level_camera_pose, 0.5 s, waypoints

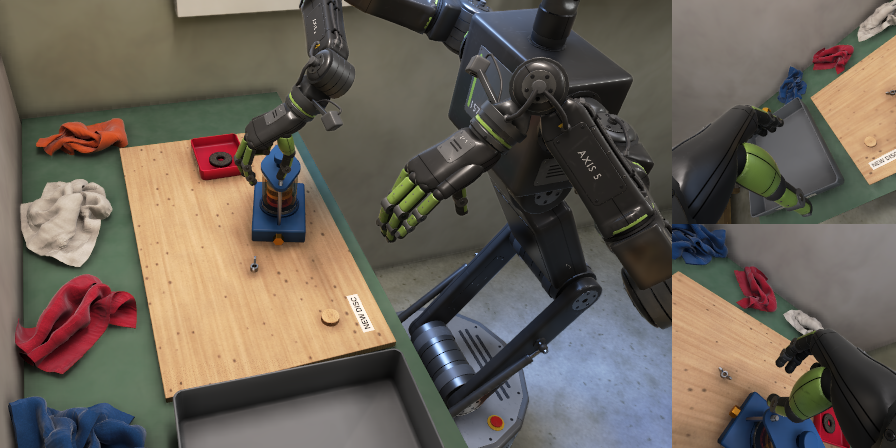R -63 719 913, -2 100 0, -97 -2 -24, 36, tips 15 21 125, 24 73 126, 6 73 125, -10 40 66, -22 39 60. L 170 555 641, 0 100 0, 94 0 34, 96, tips 15 12 123, 21 -106 124, 4 -106 125, -13 -107 122, -28 -104 102. Base. Camera 926, 6 67 74, 100 -9 0
R484680478498600500403498476036t500500500i500500500m500500500r500500500l500500500 L542639410500600500594500534096t500500500i500500500m500500500r500500500l500500500 B500500500

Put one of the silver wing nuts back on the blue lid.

R481716464498600501400498499037
